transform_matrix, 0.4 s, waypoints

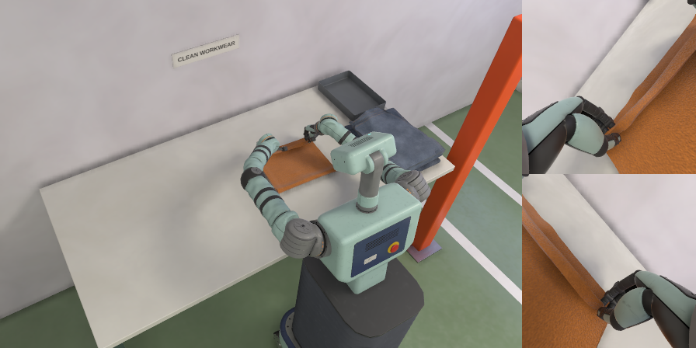R 674 -229 31, 1 -1 -100, 100 4 1, 0, tips 14 35 103, 18 49 105, 4 47 104. L 686 19 32, 1 0 -100, -99 15 -1, 2, tips 14 -35 102, 18 -50 105, 3 -50 105. Base. Camera -558 770 1554, 57 -34 -75, -49 -87 3
right matrix: -0.035 0.999 0.011 0.674 0.999 0.035 -0.005 -0.229 -0.006 0.011 -1.000 0.031; gripper: 0.000; thumb: 0.014 0.035 0.103; index: 0.018 0.049 0.105; middle: 0.004 0.047 0.104
left matrix: -0.148 -0.989 0.009 0.686 -0.989 0.148 -0.002 0.019 0.001 -0.009 -1.000 0.032; gripper: 0.002; thumb: 0.014 -0.035 0.102; index: 0.018 -0.050 0.105; middle: 0.003 -0.050 0.105
base: 0.000 0.000 0.000

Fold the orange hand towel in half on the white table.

right matrix: -0.035 0.999 -0.005 0.682 0.999 0.035 -0.003 -0.230 -0.002 -0.005 -1.000 0.023; thumb: 0.015 0.048 0.097; index: 0.017 0.038 0.100; middle: 0.004 0.043 0.102
left matrix: -0.138 -0.990 -0.007 0.694 -0.990 0.138 -0.004 0.018 0.005 0.007 -1.000 0.023; gripper: 0.000; thumb: 0.015 -0.047 0.097; index: 0.017 -0.039 0.100; middle: 0.003 -0.045 0.102
